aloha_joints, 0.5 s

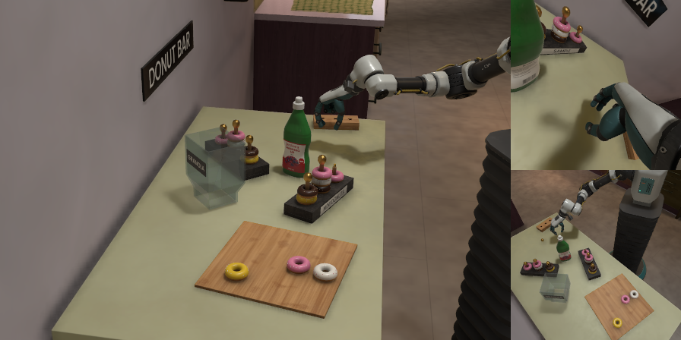R joints -1 56 106 25 -77 58, 434 -529 99, 2 -1 -100, 72 -69 2, 32, tips 15 23 125, 24 71 125, 6 70 125, -10 40 66, -22 39 59. Torso joints 451. Base. Camera 1187 1348 935, -24 -86 -45, -97 26 1
[-0.012, 0.972, 1.849, 0.429, -1.346, 1.020, 0.34, 0.015, 0.023, 0.125, 0.024, 0.071, 0.125, 0.006, 0.070, 0.125, -0.010, 0.040, 0.066, -0.022, 0.039, 0.059, 0.451, 0.000, 0.000, 0.000]

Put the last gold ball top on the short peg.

[0.412, 0.764, 1.224, 0.241, -1.224, 0.771, 0.34, 0.015, 0.023, 0.125, 0.024, 0.071, 0.126, 0.006, 0.070, 0.125, -0.010, 0.040, 0.065, -0.021, 0.039, 0.059, 0.451, 0.000, 0.000, 0.000]
